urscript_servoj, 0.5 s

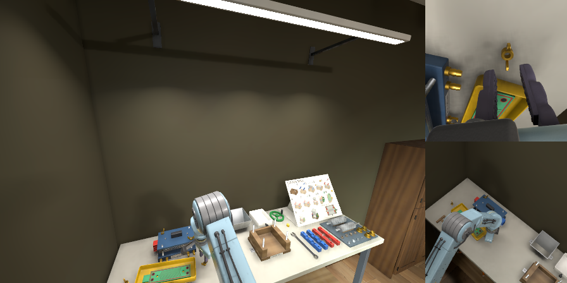R joints -11 49 -10 94 -2 42 49, 617 42 51, 2 -3 -100, -89 -46 0, 26. Torso joints 582. Base. Camera 30 158 773, 94 -27 -21, -28 -96 0
servoj([-0.1946, 0.8627, -0.1661, 1.6445, -0.0280, 0.7364, 0.8575])
rq_move(164)
set_torso([0.582])
set_base([0.000, 0.000, 0.0000])

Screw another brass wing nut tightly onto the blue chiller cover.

servoj([-0.1928, 0.8794, -0.1684, 1.6606, -0.0188, 0.7050, 0.8634])
set_base([0.000, 0.000, -0.0001])
